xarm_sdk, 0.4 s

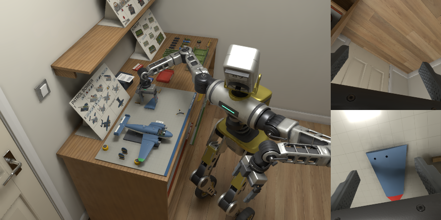R 168 -568 71, -6 9 -99, 53 -84 -10, 86. L 359 282 271, 29 -17 -94, 50 86 0, 110. Base. Camera 951 565 1228, -46 -58 -67, -76 65 -3
right.set_servo_cartesian([168.1, -568.2, 71.4, -174.1, 0.2, 32.0])
right.set_gripper_position(665)
left.set_servo_cartesian([358.9, 281.6, 271.2, -180.0, 19.8, 149.8])
left.set_gripper_position(850)
base.move(0.0, 0.0, 0.0)

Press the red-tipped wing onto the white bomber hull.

right.set_servo_cartesian([167.5, -567.3, 56.1, -174.0, 0.3, 32.0])
left.set_servo_cartesian([358.8, 281.5, 271.2, -180.0, 19.8, 149.8])
base.move(-0.1, -0.1, 0.0)
